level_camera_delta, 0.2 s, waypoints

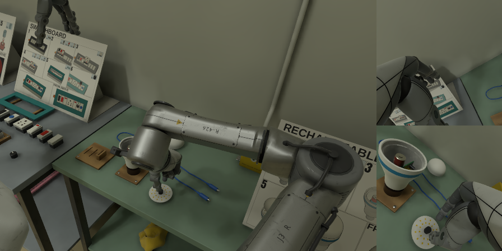R -28 595 531, -1 100 -3, 39 3 92, 12, tips 15 31 134, 17 70 135, 7 47 80, -11 44 71. L -328 275 742, 0 100 0, -37 0 -93, 104, tips 9 10 133, 25 -112 135, 6 -113 135, -11 -113 131. Base. Camera 651, 5 59 80, 100 -8 0

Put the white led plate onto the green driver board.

R500504500500500500499t500500500i500500500m500500501r500500500 L500500500 B500500500
